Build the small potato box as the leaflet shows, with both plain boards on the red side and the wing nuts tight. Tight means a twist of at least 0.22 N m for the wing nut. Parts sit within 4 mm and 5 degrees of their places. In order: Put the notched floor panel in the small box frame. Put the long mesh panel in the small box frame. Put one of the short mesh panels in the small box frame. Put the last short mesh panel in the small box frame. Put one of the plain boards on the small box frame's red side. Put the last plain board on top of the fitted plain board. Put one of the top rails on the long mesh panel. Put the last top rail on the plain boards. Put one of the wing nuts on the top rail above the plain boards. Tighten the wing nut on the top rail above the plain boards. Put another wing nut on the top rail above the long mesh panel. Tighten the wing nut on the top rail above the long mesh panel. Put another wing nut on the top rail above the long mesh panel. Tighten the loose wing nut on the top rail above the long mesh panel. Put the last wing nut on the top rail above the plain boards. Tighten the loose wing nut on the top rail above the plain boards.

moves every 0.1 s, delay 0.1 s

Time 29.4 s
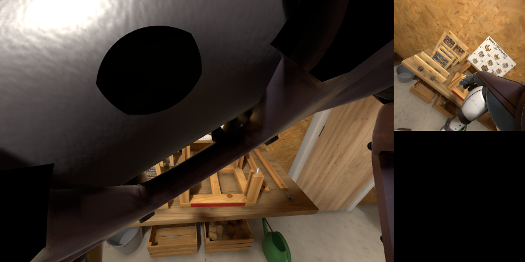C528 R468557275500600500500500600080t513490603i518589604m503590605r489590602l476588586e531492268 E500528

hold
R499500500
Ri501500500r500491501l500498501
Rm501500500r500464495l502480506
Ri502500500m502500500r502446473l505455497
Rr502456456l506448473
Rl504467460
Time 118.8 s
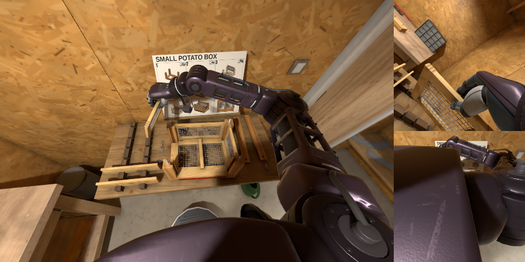C555 R462587342464591522407463501005t513530604i517549605m503547605r490545602l478543591e562568316 E489554

Rt495532483l500499499
hold
hold
hold
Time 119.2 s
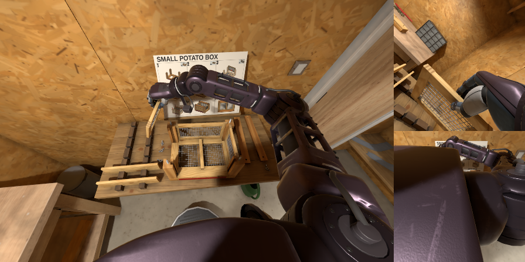C555 R463587343464591522407463501006t512529605i517548605m503547605r490546602l477544591e563568317 E489554

Rt497533482i499479489m501491495
hold
hold
Ri498481491m500492496
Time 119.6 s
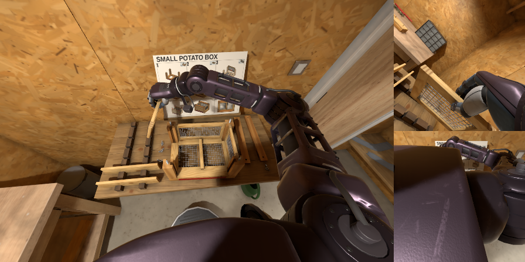C555 R463587343464591522407463501006t512528605i518547605m504547605r490546602l477545591e563568316 E489554

hold
R501500498500499501500
R510503495497496504500
R521507490495491507500
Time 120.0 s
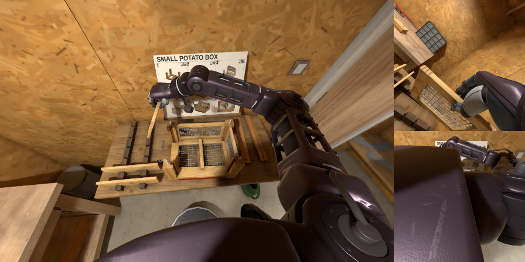C555 R465588342461590519408461499006t511528605i518547605m503547605r490546602l477545591e565569315 E489554

R532511486492486511500
R538513484490484514500
R535514485491485513500
R528515487492487511500t499534482l502498499
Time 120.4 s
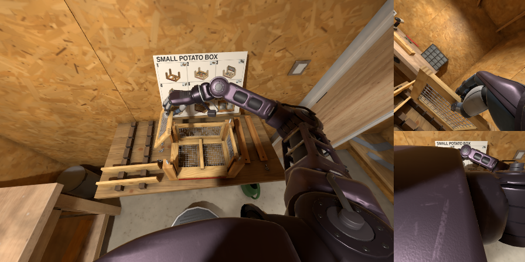C555 R479593336444583498418444486006t511528605i518547605m503547605r490546602l477545591e576580306 E489554

R515515491495492507500
R505515495498496503500
R501509498
hold
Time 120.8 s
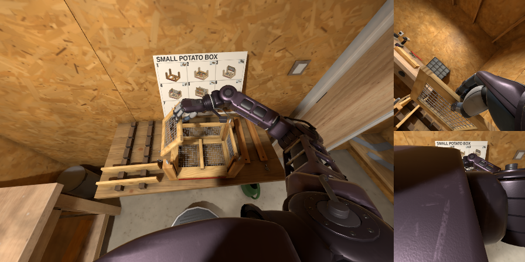C555 R484599333439579490423438482006t511529605i518547605m503547605r490546602l478545591e577586302 E489554

hold
hold
R498508499500501498500
R498515499499502496500
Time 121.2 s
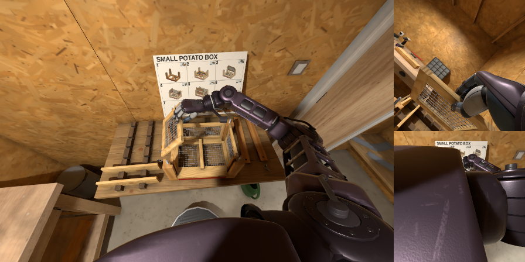C555 R484600333440579490422439483006t511529605i518547605m503547605r490546602l478545591e577586302 E489554

R498516499499501495500t500534482l501498499
R498512500500501496500
R498507499
hold
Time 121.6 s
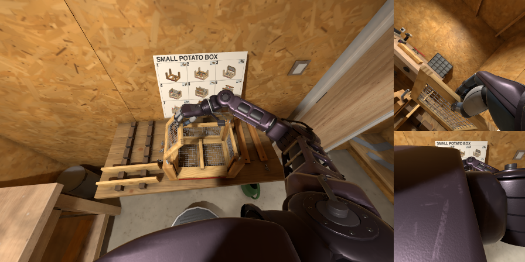C555 R483606334444582490419443485006t511529605i518547605m503547605r490546602l478545591e577587302 E489554

hold
hold
R502500500501499500500t501534482m501493497
R504502500
R505504500501499500500
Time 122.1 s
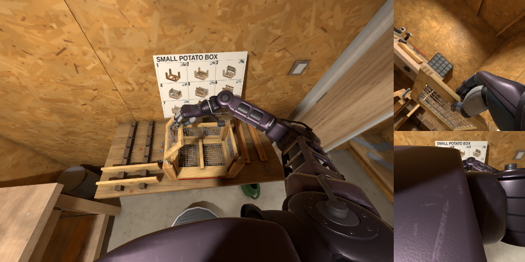C555 R484607334444582491419443484006t512529605i518547605m504547605r490546602l478545591e577587301 E489554

R505503499
R503502497500500500500
R502501496
R502501498499502500500
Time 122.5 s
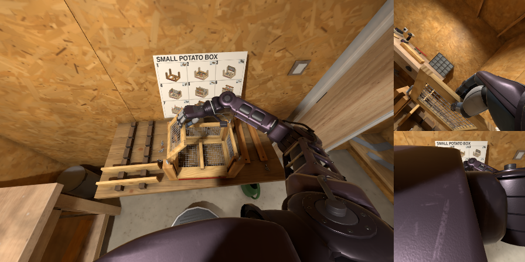C555 R486608333444582491419443483006t512529605i518547605m504547605r490546602l478545591e578588300 E489554

R502501499498503500500
R503502499498503500500t502534482l500499499
R501501499499502498500
R491497499500501491500
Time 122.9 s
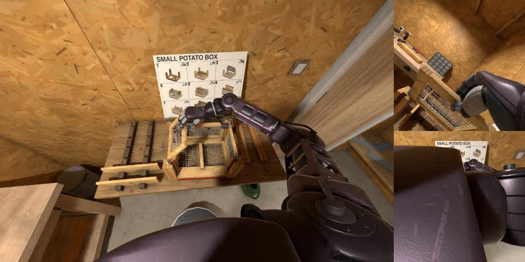C555 R488609333444582491418443488006t512529605i519547605m504547605r490546602l478545591e579588299 E489554

R480492498500500484500e488476522
R475491498501500481500e482472526
R477492498501500481500e479474524
R478494497501500482500
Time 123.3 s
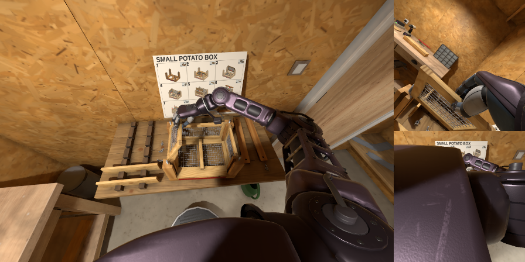C555 R480607333465593491408464488006t512529605i519547605m504547605r490546602l477545590e572577309 E489554

R478496497501500483500
R478499496501500483500
R479502496501500484500
R481505496501500487500t503534482r500495498l501500500
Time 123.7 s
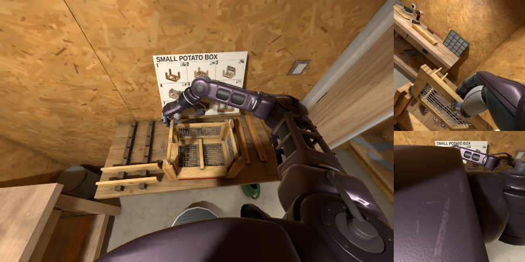C555 R471605333492599493401491488006t511529605i519547605m504547605r490546602l477545590e558569317 E489554

R485507495501499490500
R491510494500499494500
R495511493499499497500
R498510493t507536480m500491495l499501501
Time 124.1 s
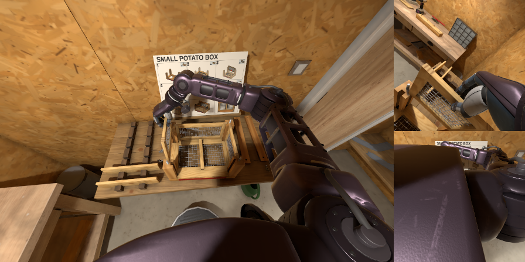C555 R468606334501600494401500488006t510529604i518547605m504547605r489546603l478546591e552567319 E489554

hold
R499501497
Rl500499500
hold
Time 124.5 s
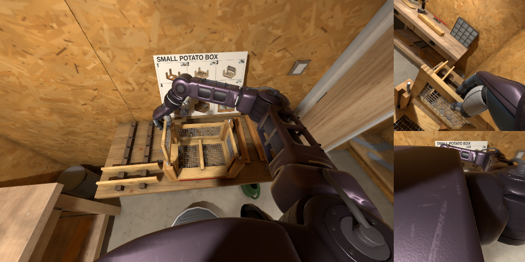C555 R467609333502600493401501487006t512529605i519548605m503547605r489547603l477547592e551568319 E489554

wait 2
R499499499
hold
R499499499501501500500t504535480r501494497l500499500
hold
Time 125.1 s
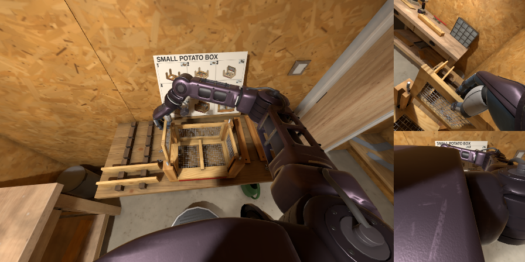C555 R467609333502600493401501487006t512529605i519548605m503547605r489547603l477546592e552568319 E489554

hold
R499512498501500499500l501498499
R498526497
R498532496502500499500
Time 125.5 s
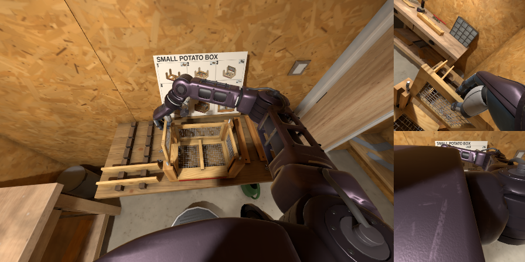C555 R467614333503600494401502488006t512529604i519548605m503547605r489547602l477546591e551571319 E489554

R499535496503500499500e499514496
R499536496503500499500e498514496
R498535497e497516495
R498534497502500500500e497517494
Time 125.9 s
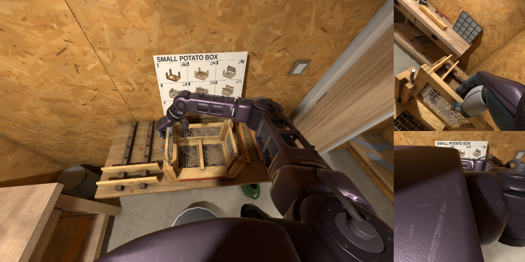C555 R467630331504600497401503487006t512529604i519548605m503547605r489546602l477545591e550578317 E489554

R499531498503500499500e497515494
R500524497e497511496
R500515498
R500507498
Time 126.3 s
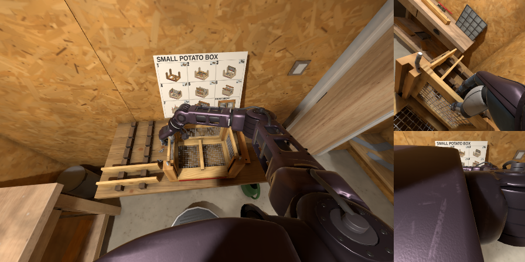C555 R467640331505600499401505487006t512529604i519548605m503547605r489546602l477545591e549583315 E489554

R500502499t503535480m501490495r501495498l500499500
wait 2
Rt502527488i498485494m501493497r501496498l501499500
Rt500510497i499495498m500497499r500499499
Rt500499500i500501500m500501500r500501500l500501500
Rt500497500i500503500m500503500r500503500l500502500
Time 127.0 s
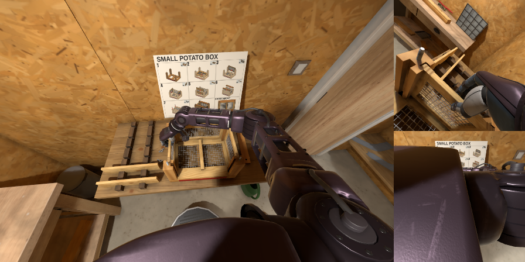C555 R467641331505600500401505487008t511528605i518549606m503548605r489548602l477546592e549583314 E489554

Rt500495500i501505500m500505500r500504500l498506500
Rt501485499i500515499m500512499r500514500l499516500
Rt501488500i499515500m500514500r500511500l500516500
R498499499t501492500i499509500m500510500r500509500l501512500
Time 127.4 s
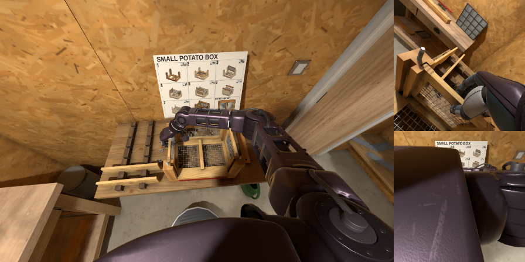C555 R467641331505600500401505487031t512516604i519562605m503559605r489559602l476560592e549583314 E489554

Rt501498500r500505500l501506500
hold
Rt500501500
hold
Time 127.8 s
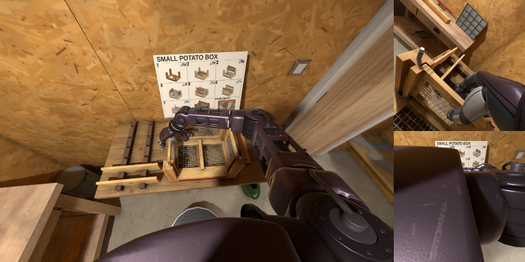C555 R467641331505600500401505487036t512515604i518564606m503564605r489564602l477565592e549583314 E489554

hold
R498485498500501501500
R496471498501504501500
R488466496503514504500
R478469494505524507500
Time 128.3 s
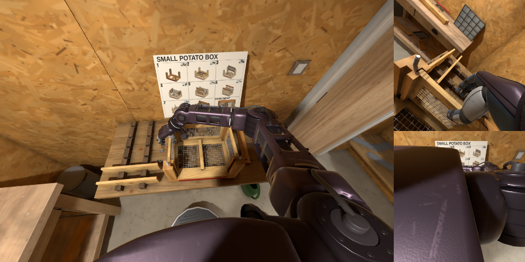C555 R465631330502600501400502497036t512515605i518564606m503564605r489564602l477566592e550579316 E489554

R472475492507530510500
R469482492508533511500
R471487493507530510500
R475489494506526509500
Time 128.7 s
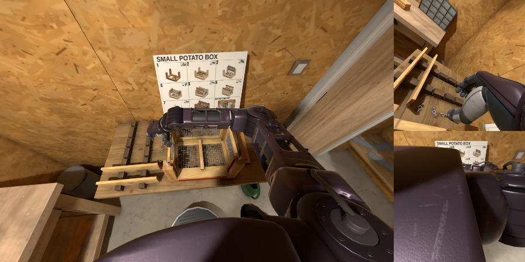C555 R454623329491599512408487536036t512515605i518564606m503564605r489564602l477566592e545585314 E489554

R483493495504519507500
R489496497503513504500
R494498498
hold
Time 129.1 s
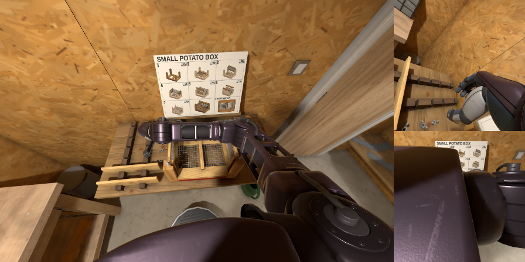C555 R447620328487597521422477558036t512515605i518564606m503564605r489564602l477566592e539591311 E489554

R499500499500500500500
hold
hold
B498505496
B494512488
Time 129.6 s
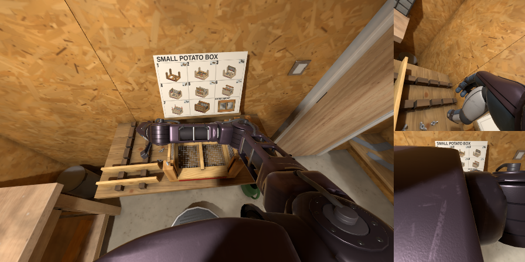C555 R447620328487597521422477558036t512515605i518564606m503564605r489564602l477566592e538591310 E489554

R498500497 B490522479
B487530472
B483538464
B480545458
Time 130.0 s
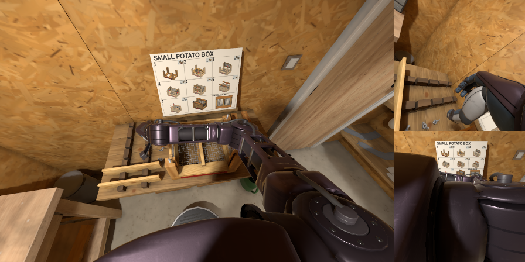C555 R446620327487597521422477558036t512515605i518564606m503564605r489564602l477566592e537591310 E489554

B478552451
B477555448
B476559444
B475562442
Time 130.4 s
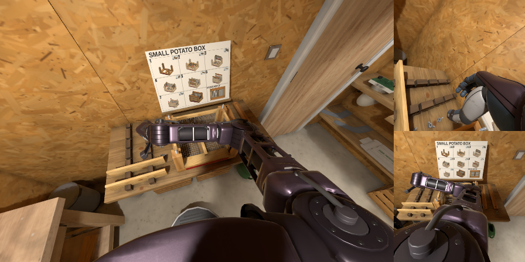C555 R447620328487597521422477558036t512515605i518564606m503564605r489564602l477566592e539591314 E489554

B474563440
B474563440
B475561443
B476558445
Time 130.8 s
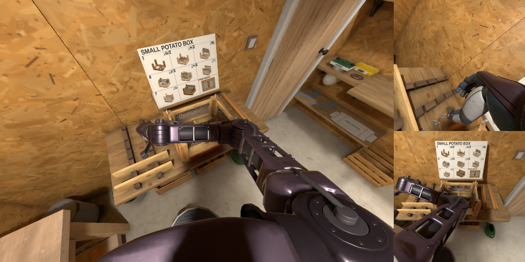C555 R447620328487597521422477558036t512515605i518564606m503564605r489564602l477566592e539591314 E489554

B477553450
B479548455
B482541461
B485534467
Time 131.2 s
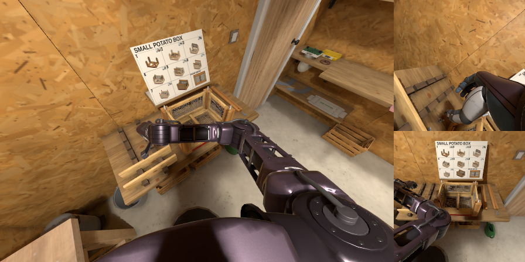C555 R447620328487597521422477558036t512515605i518564606m503564605r489564602l477566592e540591313 E489554

B489526476
B493517484
B496508492
hold
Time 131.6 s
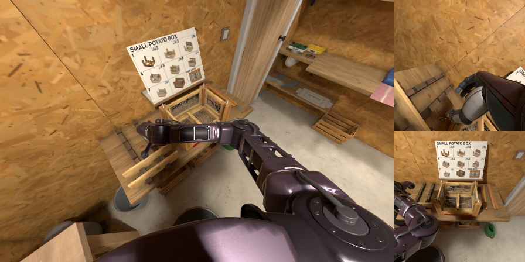C555 R447620328487597521422477558036t512515605i518564606m503564605r489564602l477566592e540591311 E489554

hold
hold
hold
hold
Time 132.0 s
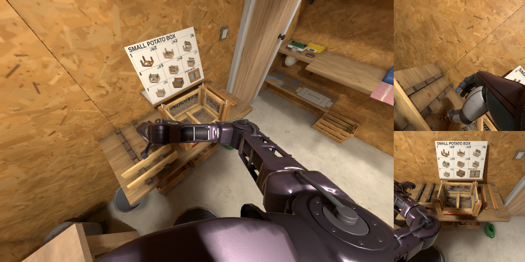C555 R447620327487597521422477558036t512515605i518564606m503564605r489564602l477566592e538591311 E489554

R494514496498502502500t500498500i500502500m500502500r500503500l500502500
R490530494495504505500
R486543492492506508500r500502500
R483551491491507509500
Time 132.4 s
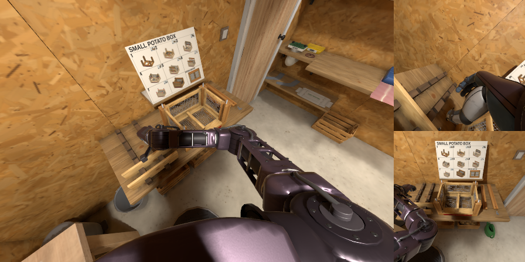C555 R443631326481597514426476563039t512514605i518566605m503565605r489566602l477567592e537599305 E489554

R483551490492507509500e490528474
R486545491493506508500
R489534493494505506500
R493522495496503504500
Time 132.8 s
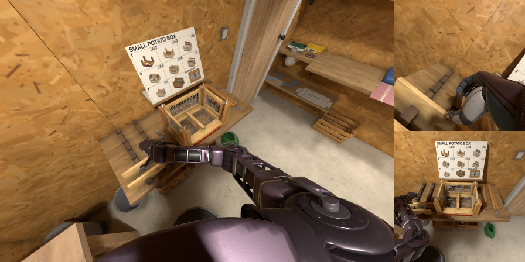C555 R436652322471595505436476573040t512513605i518566605m503566605r489566602l477567592e532609295 E489554

R497511498498502503500
R499503499500501501500
R499500499
hold
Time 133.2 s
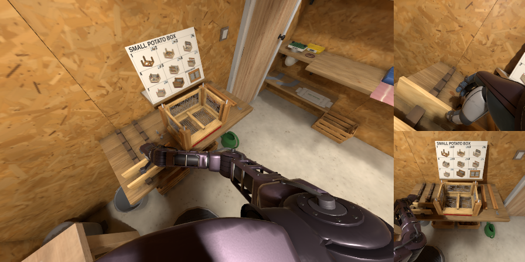C555 R436653322469595505437476574040t512513605i518566605m503566605r489566602l477567592e531611293 E489554

R499502500
R497511502496500497500
R495521505493500494500
R494526507491500492500
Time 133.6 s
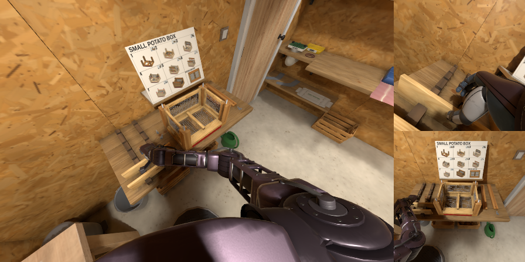C555 R435658323473596499436483575040t512513605i518566605m503566605r489566602l477567592e527610294 E489554

R494527507491500492500
R495524506492500493500e476489505
R496518504494500495500e479488505
R498509503497500497500e488492504
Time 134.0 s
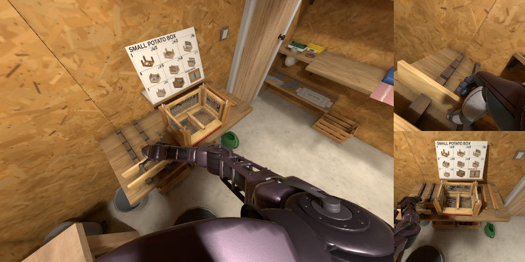C555 R433669325483598487435499576040t512513605i518566605m503566605r489566602l477567592e518605296 E489554

hold
R500500499
hold
Rt500506500i500495500m500495500r500495500l500497500
hold
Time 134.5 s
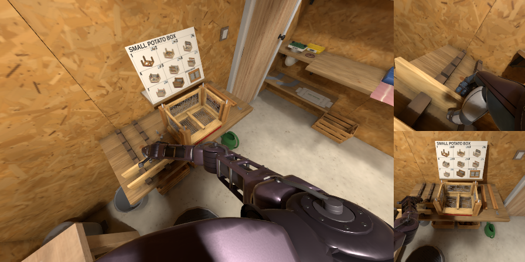C555 R433670325484598487435500576039t512513605i518566605m503566605r489566602l477567592e517604296 E489554

Ri500495500m500495500r500495500
Rt500505500i500494500m500495500r500494500l500497500
Rt500504500i500494500m500495500r500494500l500497500
Rt500504500i500494500m500495500r500494500l500497500
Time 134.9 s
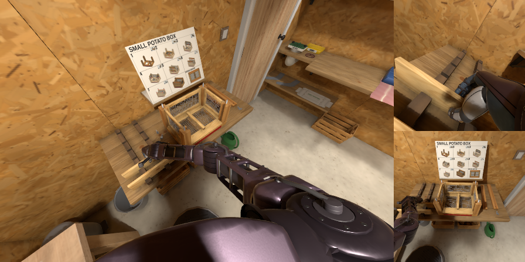C555 R433670325484598487435500576024t512521605i518557606m503558605r489558603l477563592e517604296 E489554

Rt500504500i500494500m500495500r500494500l500497500
Rt500504500i500494500m500495500r500494500l500496500
Rt500504500i500494500m500495500r500494500l500496500
Rt500505500i500494500m500495500r500494500l500495500
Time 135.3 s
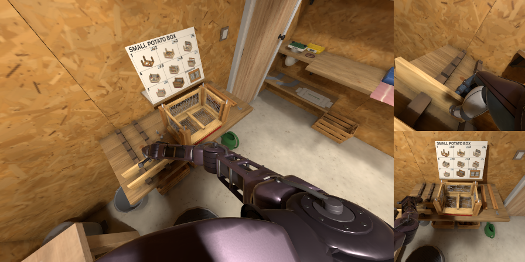C555 R433670325484598487435500576014t512525605i518551606m503553605r489551603l477559592e517604296 E489554

Rt500505500i500497500m500495500l500495500
Rt500501500i499500499m500495500r500500499l500494500
Rt500503499i499496499m500499500r500497499l500491499
Rt502516495i499489497m501497498r501496498l500490500
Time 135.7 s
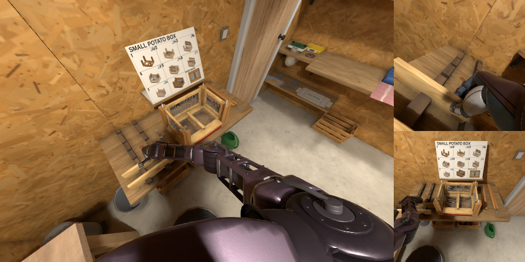C555 R433669325484598487435500576010t512526605i518549606m503549606r489549603l477553592e517604296 E489554

Rt503529487i499483493m501493496
Rt505536480i499479489m501490494r501494498l501496499
R500498499i499480490l502496498
R501486499i499479490l502495498
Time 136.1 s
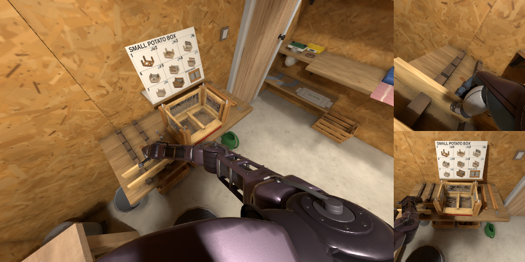C555 R433670325484598487435500576006t513529604i517547605m504548605r489548602l476547592e517604296 E489554

R501472499l501497499
R502460500m500491496
R503451501l502497499
R505446502t503534481i499477488l501498500e514480520
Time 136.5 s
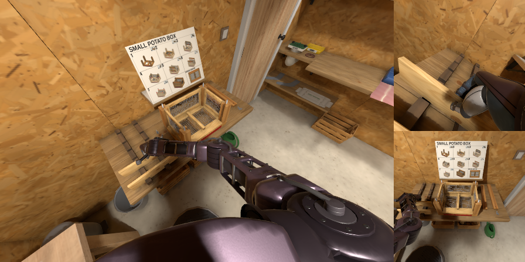C555 R434656326484598487435500576005t514530604i517548606m503547605r490546602l477545591e523601302 E489554

R506442503499500500500e513476522
R507441504e511475521
R508440505500499500500e510474519
R513440509502498501500e513472518
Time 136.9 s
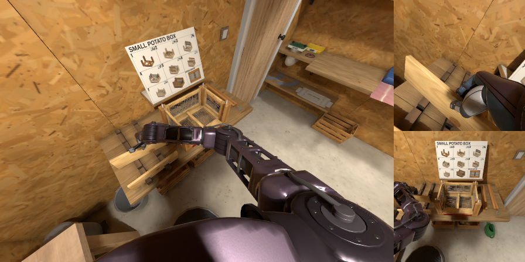C555 R437628328484598487435499576005t515530604i518549606m503547605r490545602l477544592e528590310 E489554

R519444513504496501500t501533482i498476488l500498499e521468519
R528453520507493503500e533470517
R536465527510490504500
R543477532513488505500
